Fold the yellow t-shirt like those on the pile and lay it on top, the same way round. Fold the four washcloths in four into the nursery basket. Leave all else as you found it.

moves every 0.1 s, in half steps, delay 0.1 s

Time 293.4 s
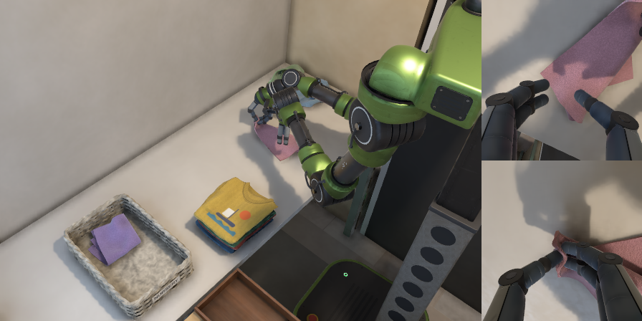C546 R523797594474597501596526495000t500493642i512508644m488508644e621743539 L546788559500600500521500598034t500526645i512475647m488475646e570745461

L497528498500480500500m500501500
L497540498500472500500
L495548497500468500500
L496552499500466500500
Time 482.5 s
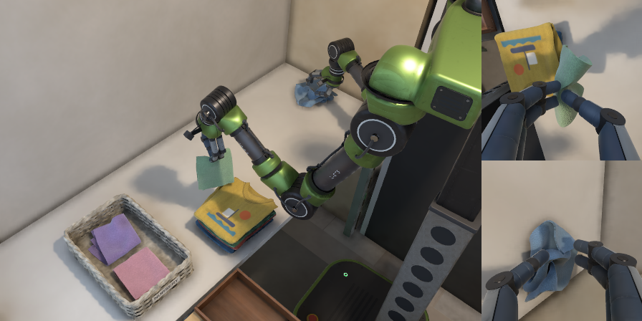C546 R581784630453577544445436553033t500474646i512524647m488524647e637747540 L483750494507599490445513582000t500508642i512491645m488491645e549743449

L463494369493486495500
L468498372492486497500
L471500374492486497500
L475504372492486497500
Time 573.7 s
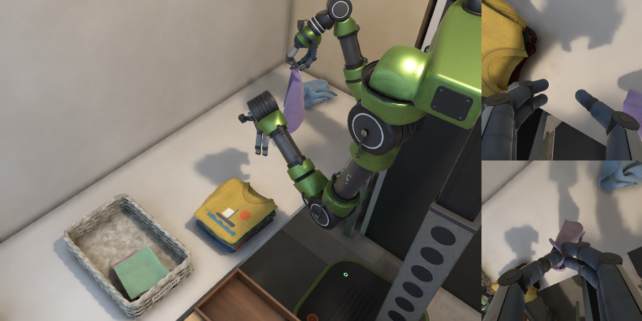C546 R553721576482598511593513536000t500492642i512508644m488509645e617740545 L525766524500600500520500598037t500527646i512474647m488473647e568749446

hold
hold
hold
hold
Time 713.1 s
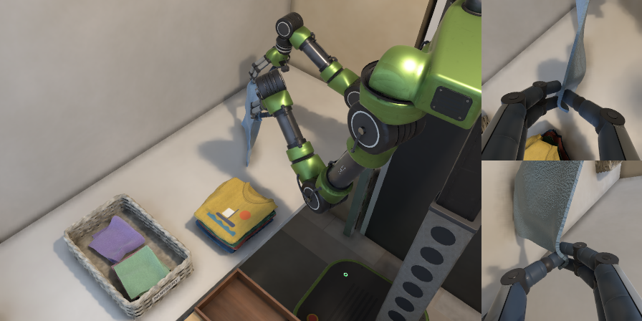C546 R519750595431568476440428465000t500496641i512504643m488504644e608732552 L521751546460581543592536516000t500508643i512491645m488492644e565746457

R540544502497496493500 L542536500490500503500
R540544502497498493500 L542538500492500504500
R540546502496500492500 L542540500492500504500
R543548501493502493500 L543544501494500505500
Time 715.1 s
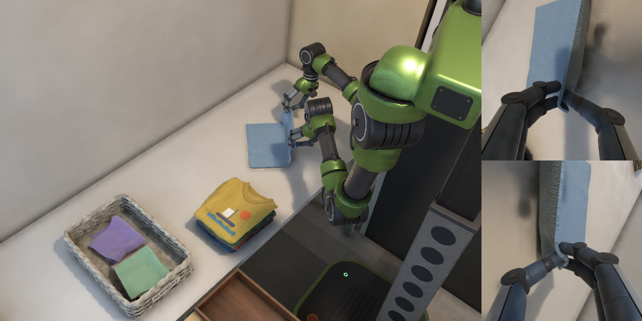C546 R553787598442575469425436483000t500496641i512504643m488504644e626743546 L556787548449581530586551508000t500508642i512491645m488493644e579750446

R543536501495504497500 L543538501497500505500
R543536501 L543536501497500505500
R543534501498504496500 L543534501495500507500
R543534501500504497500 L543534501495500507500
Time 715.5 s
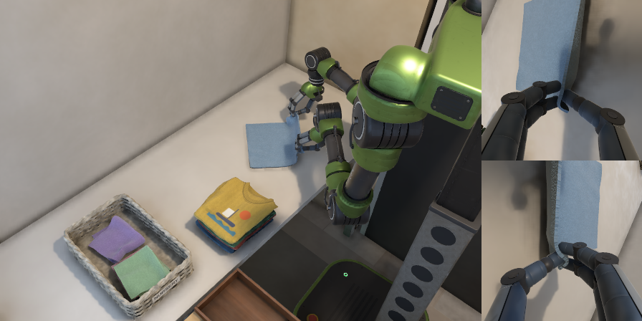C546 R559793598443576468424437486000t500496641i512504643m488504644e629744544 L562792549447580528584554507000t500508642i512491645m488493644e580750446

R543532501500504497500 L546534501495500507500
R544532499497504498500 L545532502495500507500
R543530501497504498500 L543530501495500507500
R539528500497506498500 L539528500
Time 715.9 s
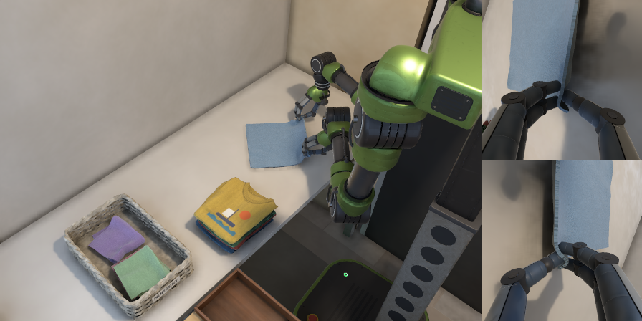C546 R566798599443576469423437488000t500496641i512504643m488504644e632745543 L569797549444579525582557506000t500508642i512491645m488493644e581750448

R534524500 L534524500497500505500
R527518500 L527518500
R520512499 L520514499
hold
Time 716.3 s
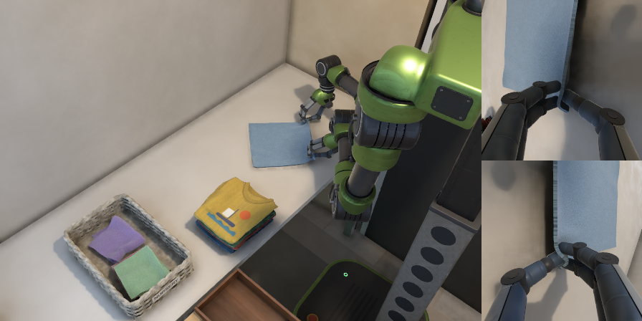C546 R571801599443576469422438491000t500496641i512504643m488504644e634746541 L574801549442578524581559505000t500508642i512491645m488493644e583749449

R506504499
L504502498
hold
hold
R501500498 L501500498
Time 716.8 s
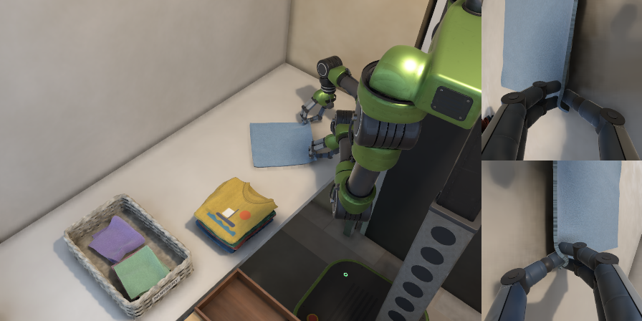C546 R572802599443576469422438491000t500496641i512504643m488504644e635746541 L575802549442578524581559505000t500508642i512491645m488493644e583749450

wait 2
Rt500518489i500485492m500484491 Lt500478487i500520490m500517492
Rt500515491i500487494m500486493 Lt500481490i500517492m500514494
R501500498501502498500t500510495i500492496m500491496 L501500498t500487494i500513495m500510496
R503500500t500498501i500502500m500502500 L504500498t500490496i500510496m500508497
R504498498502502497500t500490504i500509503m500509502 L504498498500498497500t500493497i500507497m500505498
R506498499t500487505i500511503m500511503 L504498498t500502501i500499500m500497501
R506498499501502496500t500486504i500512502m500512502 L504498498499498494500t500508502i500494500m500493501
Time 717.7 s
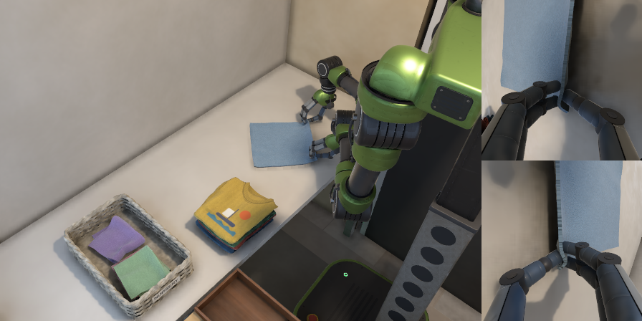C546 R572802599444577470421439491001t500491643i512509645m488509645e635746541 L575802549442578523581559505000t500508643i512490646m488492645e583749450

R506498499501502496500t500492502i500508501m500507501 L504498498499500494500t500510503i500493501m500492502
R504496501503502495500t500496500m500504500 L506498499499500494500t500510502i500492501m500492501
R504496501503500495500t500497500i500503500m500503500 L507498497500500493500
R506496499503500495500 L507496497t500504500i500496500m500496500
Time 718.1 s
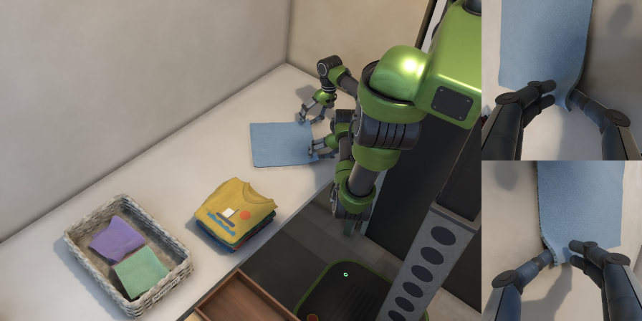C546 R573802599445579471420441491020t500480646i512518647m488518647e635746541 L576801549444580523582556505018t500518646i512483647m488483647e583749450

R506496499t500497500i500503500m500504500 L505496496500500493500t500503500i500496500m500496500
R506496499502502497500i500503500 L505496496t500503500
R504496501502502497500t500497500i500504500m500504500 L505496496500500493500t500503500i500496500m500496500
R504496501t500497500 L505496496500498493500t500503500i500497500
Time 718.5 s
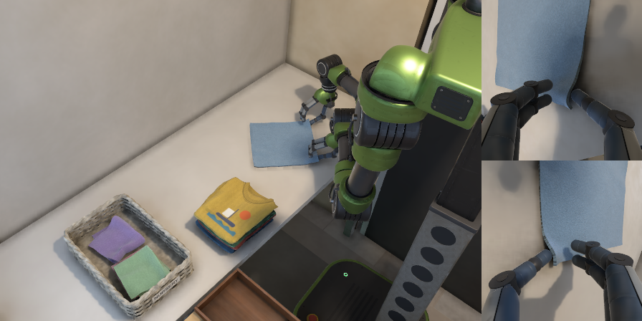C546 R574801600447580473419443491027t500477646i512521647m488521647e635746540 L576801549447582523584554505026t500522646i512479647m488479647e583749450

R504494501 L504494498500498493500t500503500i500497500m500497500
R503490500503498500500 L503490495500498493500
R503484500504498501500i500501500m500501500 L503484495499496492500
R502474501508496503500i500501500 L502476494499494492500m500499500
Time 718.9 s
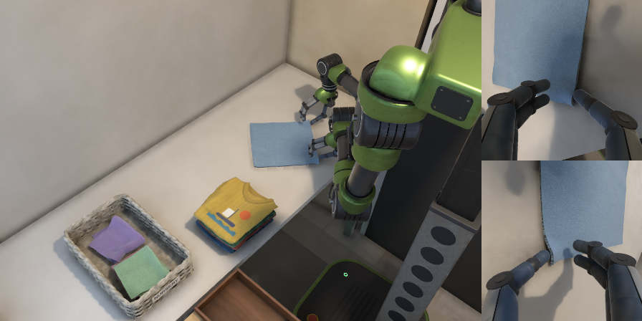C546 R574800600447581474418443490032t500475646i512524647m488524647e635747540 L577800549450584522586550506032t500525646i512476647m488476647e582749449

R502464501509494504500t500499500i500501500m500501500 L502466494499492492500t500501500i500499500
R500456500513492506500i500501500 L502458494500490490500
R500454500513490506500i500501500m500501500 L500456493500488490500m500499500
R500458500513488506500 L500458493500488490500
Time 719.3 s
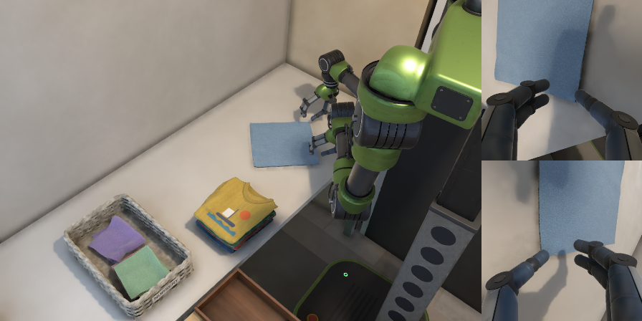C546 R574795600446581476420442485033t500474646i512525647m488525647e636747539 L577795548453586520588546509034t500526646i512475647m488475647e582749450

R500466500511488505500 L497464493500486490500
R501476498508486503500 L493470493500484490500
R500484497506484502500 L489476495500484490500
R499488494506484502500 L479482495501482488500
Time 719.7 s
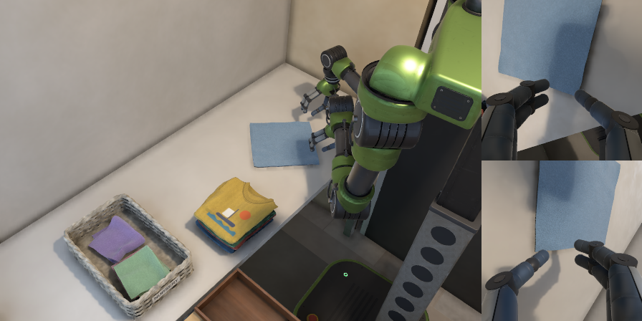C546 R574790600446581477423441476034t500474646i512525647m488525647e637748537 L577789547457589516590541516034t500526646i512475647m488475647e582749450

R497490490507482500500t500499500m500501500 L470484498501480488500i500499500
R498492486508480499500 L460486498501476488500
R497492483510478497500 L453486501501474488500
R498494482511478495500 L444488500501472488500
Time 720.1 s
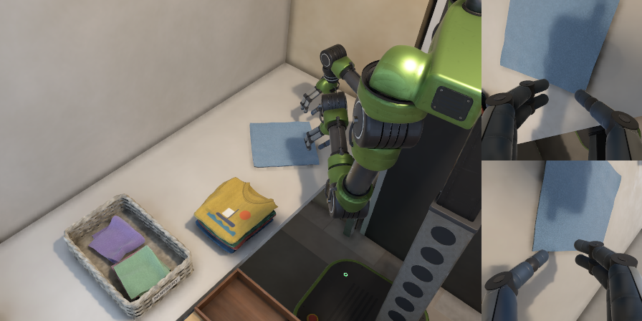C546 R574788599448582475425442467035t500473646i512525647m488526647e637748537 L572787547461591512590536526035t500526646i512474647m488475647e581749451

R496494478513478495500 L438488501502470490500
R496494475513476495500 L432488503502468490500
R497494473515476493500 L431488505502468490500
R495494472515474493500 L427488507502466490500
